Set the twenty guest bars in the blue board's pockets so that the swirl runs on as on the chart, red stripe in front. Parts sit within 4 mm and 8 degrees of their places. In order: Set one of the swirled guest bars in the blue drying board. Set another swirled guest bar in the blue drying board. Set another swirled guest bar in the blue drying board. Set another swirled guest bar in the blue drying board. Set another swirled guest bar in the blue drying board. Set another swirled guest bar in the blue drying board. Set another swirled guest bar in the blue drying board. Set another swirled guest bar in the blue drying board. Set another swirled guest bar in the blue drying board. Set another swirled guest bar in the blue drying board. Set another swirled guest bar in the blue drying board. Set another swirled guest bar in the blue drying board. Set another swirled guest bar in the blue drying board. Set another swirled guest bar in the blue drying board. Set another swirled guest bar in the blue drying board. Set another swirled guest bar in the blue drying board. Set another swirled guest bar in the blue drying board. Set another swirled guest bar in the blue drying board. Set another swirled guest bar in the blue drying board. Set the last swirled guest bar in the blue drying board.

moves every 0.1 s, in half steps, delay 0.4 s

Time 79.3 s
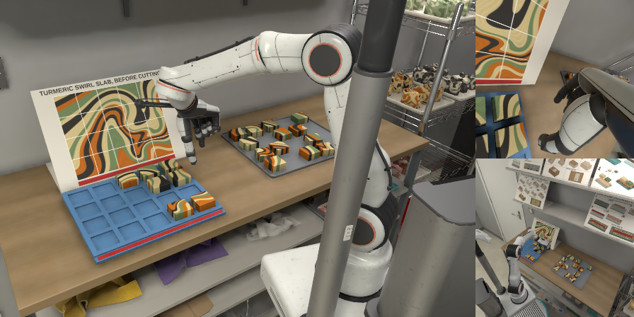C532 R480659525515599496520501598052t521516677i521617678m509562604r486559590l469557581e550558439

R578498576503504502500r500499501l501499501
R576498575504504505500l501499501
R577498578
R575498576503502502500
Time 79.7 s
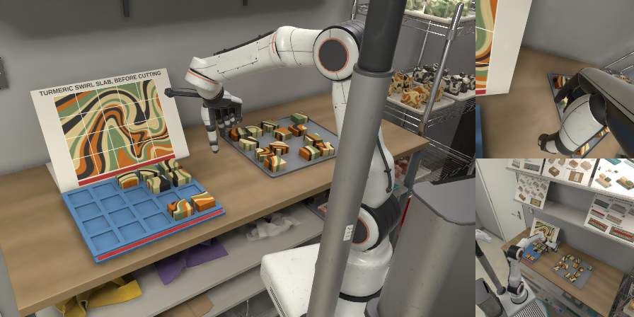C532 R496659542512599496521501598052t521516677i521617678m509562605r486558593l469556583e555558442

R577498578503502502500
R575498576505502504500
R577498578505502504500
R574498575503502502500
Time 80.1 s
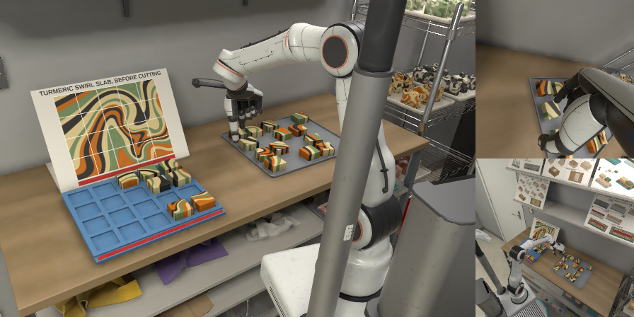C532 R511659557510599497522501597052t521516677i521617678m509562605r486557594l470555584e558558446

R575498576503502502500
R575498576505502504500
R575498576505504504500
R575498576
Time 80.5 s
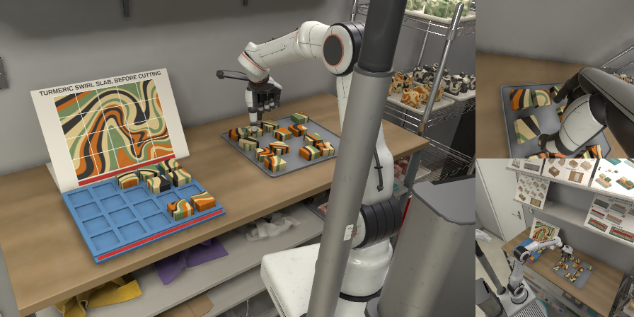C532 R527659574507600497524501597052t521516677i521617678m509562605r486557594l470555584e560560453

R577500578503502502500
R576500579505502504500
R574504578505502504500
R574508575503502502500
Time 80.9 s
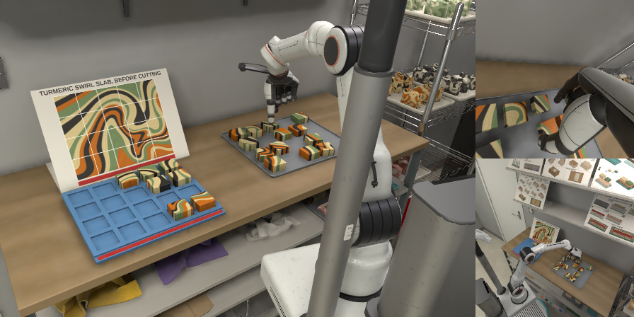C532 R545659593504600498526501597052t521516677i521617678m509562605r486557594l470555584e564566466

R568518569503502502500
R556526559
R536530539504502501500
R520528520
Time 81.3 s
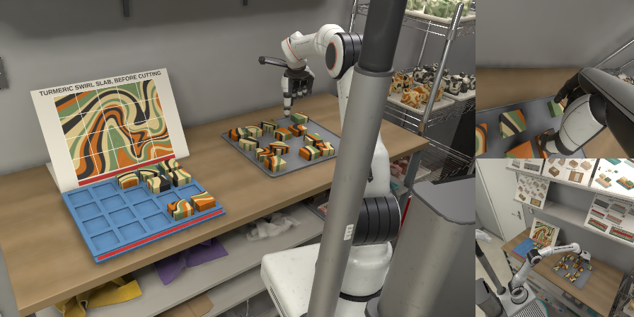C532 R559659608502600498526501596052t521516677i521617678m509562605r486557594l470555584e568571475

R505516506
hold
hold
hold
